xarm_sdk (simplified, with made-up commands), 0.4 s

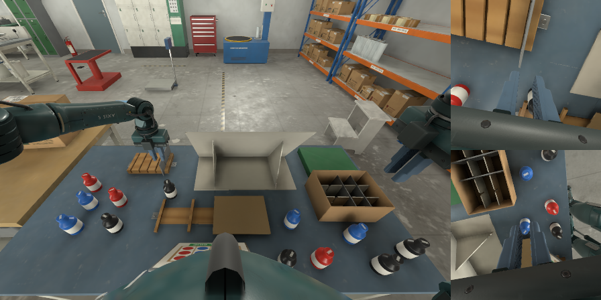R 330 -350 321, 0 0 -100, -100 0 0, 13. L 571 259 122, -1 -1 -100, -1 -100 1, 20. Base. Head 0 43. Camera 112 0 586, 73 0 -68, 0 -100 0
right.set_servo_cartesian([329.9, -350.0, 321.3, -180.0, -0.2, -90.1])
right.set_gripper_position(97)
left.set_servo_cartesian([570.9, 259.5, 121.6, 179.7, 0.4, -0.3])
left.set_gripper_position(151)
base.move(0.0, 0.0, 0.0)
head.move(-0.1, 42.9)

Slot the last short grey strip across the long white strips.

right.set_servo_cartesian([330.7, -349.9, 321.5, -180.0, -0.2, -90.1])
left.set_servo_cartesian([590.7, 269.4, 88.8, 179.6, 0.1, -0.3])
base.move(-0.2, 0.1, 0.0)
head.move(0.0, 42.9)
